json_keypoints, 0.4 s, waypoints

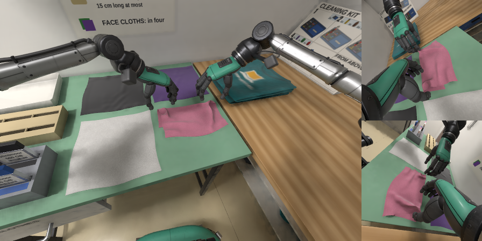R 548 -207 881, -4 4 -100, 9 100 3, 61, tips 15 9 124, 21 84 125, 4 85 125, -13 85 122, -28 87 109. L 538 -25 878, -4 -3 -100, -27 96 -1, 60, tips 15 -9 124, 21 -84 126, 4 -85 125, -13 -84 122, -27 -87 109. Base. Head -10 38. Camera 175 -15 1218, 63 -14 -77, -17 -98 4
{"right": {"points": [552.7, -211.5, 1000.4, 544.2, -247.2, 879.2, 551.1, -166.9, 881.9], "thumb": [15.2, 8.8, 124.2], "index": [21.1, 84.3, 125.4], "middle": [3.9, 84.5, 125.2], "ring": [-12.7, 84.9, 121.6], "little": [-27.6, 86.8, 109.5]}, "left": {"points": [542.7, -22.1, 997.5, 527.6, 13.5, 877.0, 549.1, -63.8, 878.2], "thumb": [14.7, -9.1, 124.3], "index": [21.0, -84.1, 125.9], "middle": [3.9, -84.6, 125.2], "ring": [-12.6, -84.5, 121.9], "little": [-27.2, -86.8, 108.7]}, "base": [0.0, 0.0, 0.000], "head": [-0.174, 0.665]}

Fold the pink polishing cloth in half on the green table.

{"right": {"points": [493.6, -218.9, 965.8, 492.5, -256.5, 844.9, 484.0, -176.2, 847.0], "thumb": [15.3, 8.9, 124.2], "index": [21.1, 84.5, 125.4], "middle": [4.0, 84.3, 125.2], "ring": [-12.7, 84.6, 121.6], "little": [-27.5, 86.6, 109.2]}, "left": {"points": [477.6, -58.3, 966.6, 464.7, -21.6, 846.2, 481.7, -100.1, 847.3], "thumb": [14.8, -9.1, 124.3], "index": [21.0, -84.0, 125.8], "middle": [3.9, -84.7, 125.3], "ring": [-12.5, -84.7, 121.9], "little": [-27.5, -86.3, 108.8]}, "head": [-0.176, 0.665]}
